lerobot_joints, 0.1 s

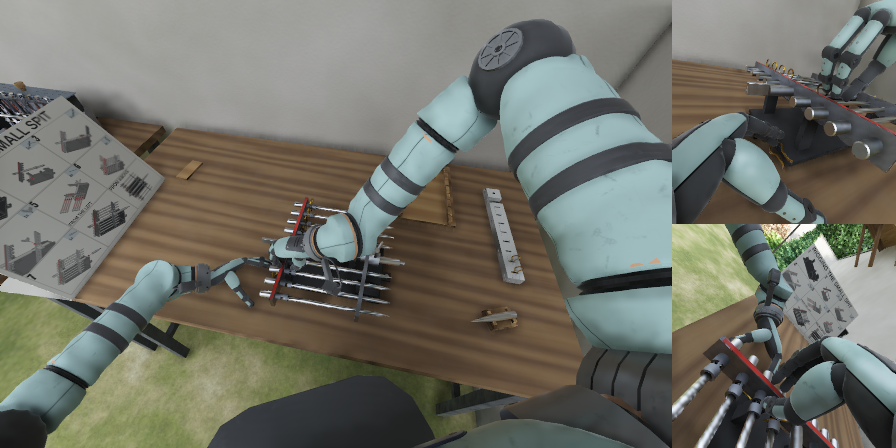R joints 108 35 -130 116 -6 -35 134, 417 -2 105, 17 13 -98, 47 86 20, 16, tips 13 25 104, 18 54 105, 4 53 106. L joints 31 33 -40 74 131 -62 -3, 428 64 24, -51 -70 -50, -80 60 -2, 81, tips 13 10 103, 18 -89 104, 4 -90 106. Torso joints 290. Base. Camera 109 -19 612, 60 -18 -78, -25 -97 2
{"right_j1.pos": 107.5, "right_j2.pos": 35.1, "right_j3.pos": -130.3, "right_j4.pos": 115.6, "right_j5.pos": -6.5, "right_j6.pos": -35.3, "right_j7.pos": 133.6, "right_grip.pos": 20, "right_thumb_x.pos": 13.1, "right_thumb_y.pos": 24.7, "right_thumb_z.pos": 104.1, "right_index_x.pos": 18.0, "right_index_y.pos": 53.7, "right_index_z.pos": 105.2, "right_middle_x.pos": 3.9, "right_middle_y.pos": 53.4, "right_middle_z.pos": 105.5, "left_j1.pos": 30.6, "left_j2.pos": 32.7, "left_j3.pos": -39.7, "left_j4.pos": 73.6, "left_j5.pos": 130.6, "left_j6.pos": -62.2, "left_j7.pos": -2.5, "left_grip.pos": 100, "left_thumb_x.pos": 12.7, "left_thumb_y.pos": 10.3, "left_thumb_z.pos": 103.0, "left_index_x.pos": 18.0, "left_index_y.pos": -89.2, "left_index_z.pos": 104.2, "left_middle_x.pos": 4.2, "left_middle_y.pos": -89.6, "left_middle_z.pos": 105.6, "t1.pos": 289.8, "forward.pos": 0.0, "left.pos": 0.0, "turn_left.pos": 0.0}

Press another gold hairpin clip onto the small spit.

{"right_j1.pos": 107.6, "right_j2.pos": 35.1, "right_j3.pos": -130.3, "right_j4.pos": 115.6, "right_j5.pos": -6.5, "right_j6.pos": -35.2, "right_j7.pos": 133.6, "right_grip.pos": 21, "right_thumb_x.pos": 13.0, "right_thumb_y.pos": 24.5, "right_thumb_z.pos": 104.1, "right_index_x.pos": 18.1, "right_index_y.pos": 53.7, "right_index_z.pos": 105.2, "right_middle_x.pos": 3.9, "right_middle_y.pos": 53.6, "right_middle_z.pos": 105.6, "left_j1.pos": 31.1, "left_j2.pos": 32.8, "left_j3.pos": -40.4, "left_j4.pos": 73.1, "left_j5.pos": 130.6, "left_j6.pos": -62.8, "left_j7.pos": -1.5, "left_grip.pos": 100, "left_thumb_x.pos": 12.7, "left_thumb_y.pos": 10.4, "left_thumb_z.pos": 103.0, "left_index_x.pos": 17.9, "left_index_y.pos": -89.2, "left_index_z.pos": 104.3, "left_middle_x.pos": -3.6, "left_middle_y.pos": -88.6, "left_middle_z.pos": 105.4, "t1.pos": 289.5, "forward.pos": 0.0, "left.pos": 0.1, "turn_left.pos": 0.0}
